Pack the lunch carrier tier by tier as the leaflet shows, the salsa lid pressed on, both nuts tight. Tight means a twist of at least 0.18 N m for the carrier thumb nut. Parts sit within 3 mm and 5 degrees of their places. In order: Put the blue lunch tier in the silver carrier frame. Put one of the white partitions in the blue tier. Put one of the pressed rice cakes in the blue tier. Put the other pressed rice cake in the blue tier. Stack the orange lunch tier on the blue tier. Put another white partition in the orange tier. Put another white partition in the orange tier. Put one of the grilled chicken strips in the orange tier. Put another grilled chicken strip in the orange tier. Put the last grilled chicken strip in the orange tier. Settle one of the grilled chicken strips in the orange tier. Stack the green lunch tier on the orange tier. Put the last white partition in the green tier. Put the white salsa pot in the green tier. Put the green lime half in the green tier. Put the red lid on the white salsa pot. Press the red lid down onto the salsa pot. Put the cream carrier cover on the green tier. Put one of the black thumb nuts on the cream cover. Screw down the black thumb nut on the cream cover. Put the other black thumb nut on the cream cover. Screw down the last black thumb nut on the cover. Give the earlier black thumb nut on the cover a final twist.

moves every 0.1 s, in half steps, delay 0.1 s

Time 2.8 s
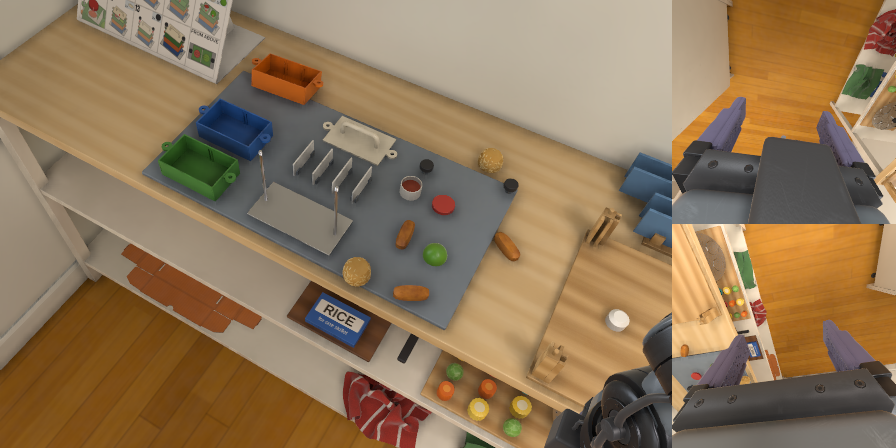C555 R561662282500600500450500413094e625556288 L508686214500600500550500587094e532655130

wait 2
Le482498497
Le472496497
Le473496498
Le474496500
Le472494501
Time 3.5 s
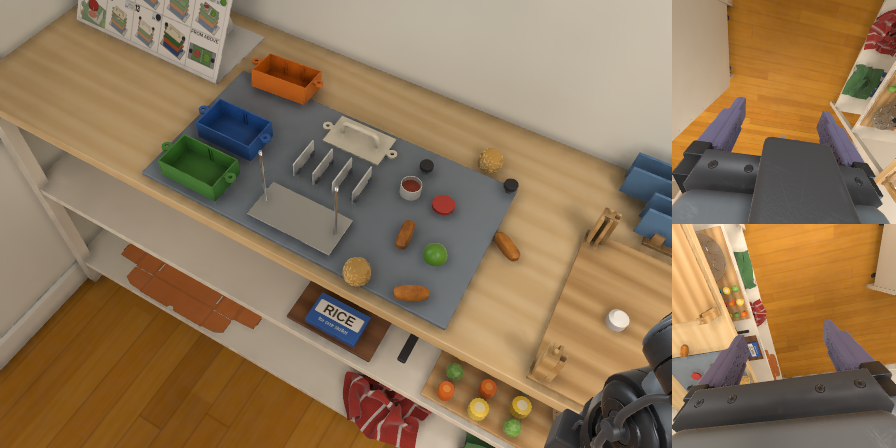C555 R561662282500600500450500413094e625556288 L508686214500600500550500587094e527655130

Le472492504
hold
Le489496502
hold
hold
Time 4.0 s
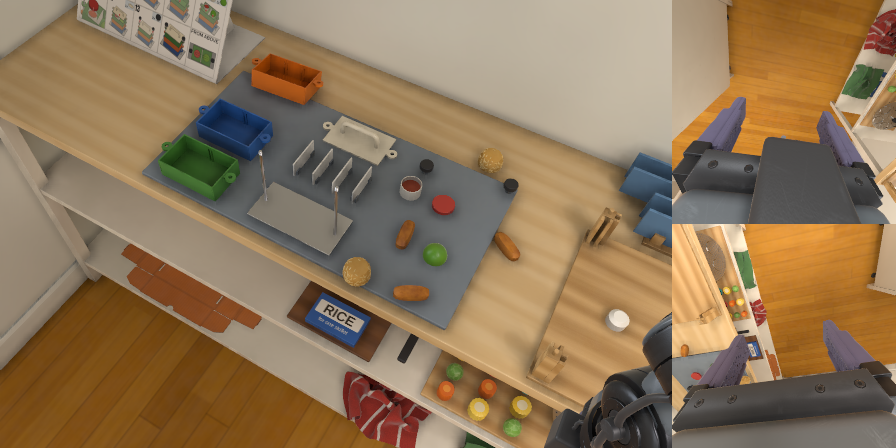C555 R561662282500600500450500413094e625556288 L508686214500600500550500587094e522653131

hold
hold
B500495505
B500487514
B501478525
B501469534
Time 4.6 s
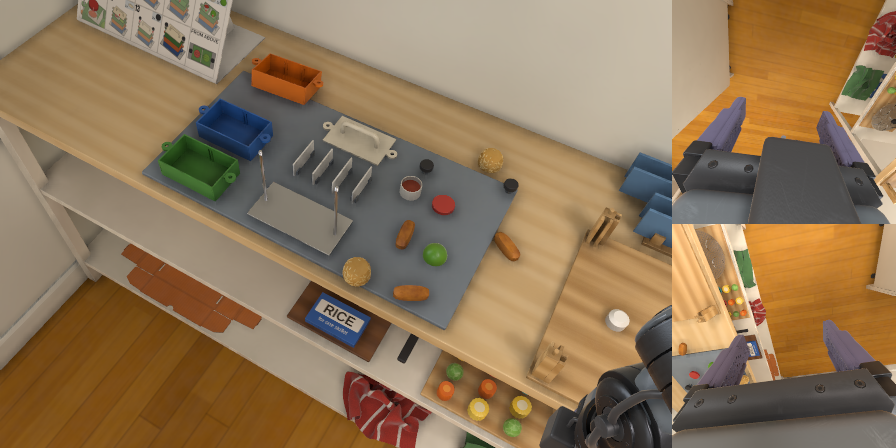C555 R560662283500600500452500412094e623556291 L508686215500600500548500588094e523653132

B502461543
B503453551
B503447558
B504442563
B505439568
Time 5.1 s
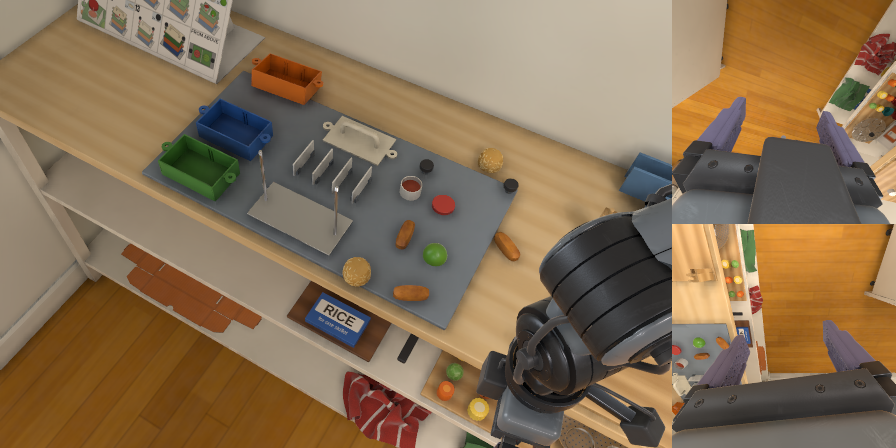C555 R546662299500600500468500405094e607556317 L507686222500600500532500595094e537653143

B505436571
B505434573
B505433574
B505434573
B505436571
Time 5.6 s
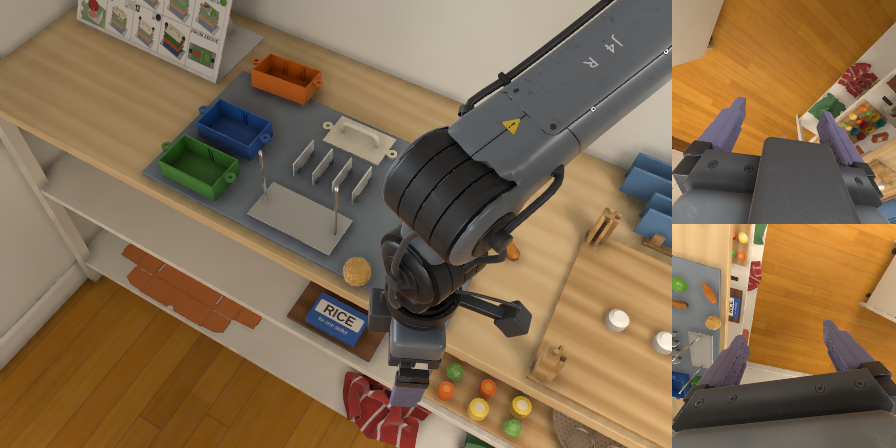C555 R520662317500600500495500400094e573556352 L503686232500600500505500600094e554653164

B505439568
B504443563
B503449556
B503456549
B502463541
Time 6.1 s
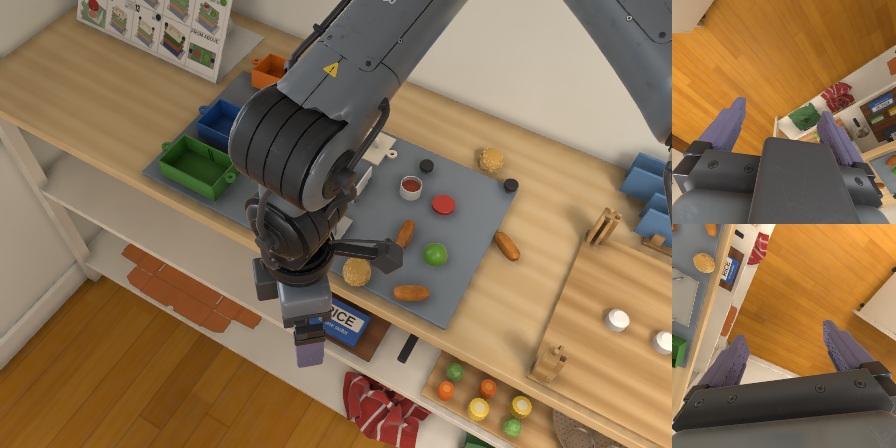C555 R492662327500600500521500402094e535556374 L497686241500600500479500598094e563653188

B501471532
B498483523
B497494513
hold
hold
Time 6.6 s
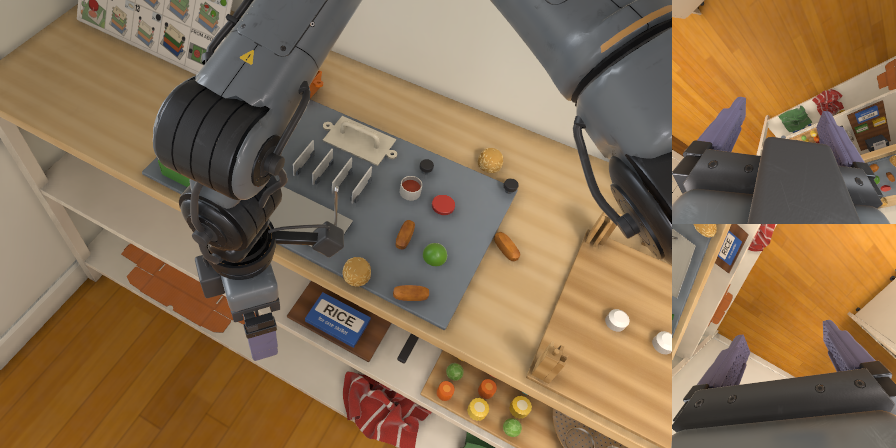C555 R480662328500600500532500405094e517556379 L495686243500600500468500595094e567653197

hold
hold
hold
R501490516500488500500
R503482531502476499500
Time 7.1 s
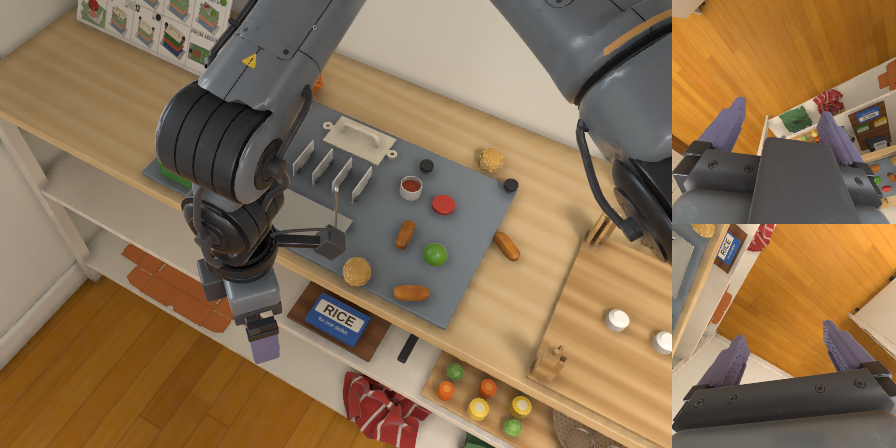C555 R480662327500600500532500405094e518556379 L495686243500600500469500595094e567653197

R506480534502474499500e536538529
R504482533501476497500
R504484533501476497500e531540523
R504482533502476499500e530510517
R506478534502472499500e524458504
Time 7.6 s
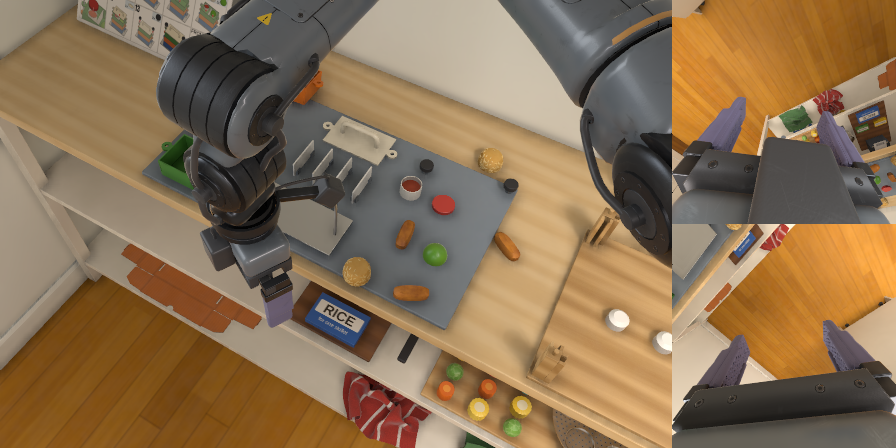C555 R481657336501600501553500415094e527566387 L495686243500600500469500595094e567653197

R507466559503456498500e534404494
R511454583503440498500e553386490
R512448592503432498500e560398485
R512448592503430498500e559418484
R511448591503430498500e556440488
